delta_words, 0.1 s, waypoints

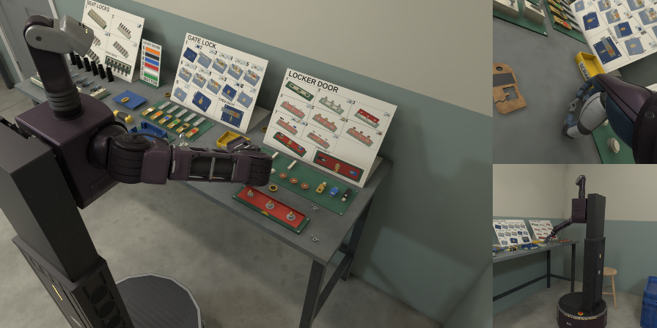R -47 1003 1054, 0 100 0, -11 0 99, 23, tips 13 15 91, 13 64 92, 5 37 59, -8 34 52, -18 33 47. Base. Camera 1803, 0 68 73, 100 0 0

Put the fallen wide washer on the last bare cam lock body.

R right 0 open 1t500500500i500501500m500500503r500500501l500500502 B500500500
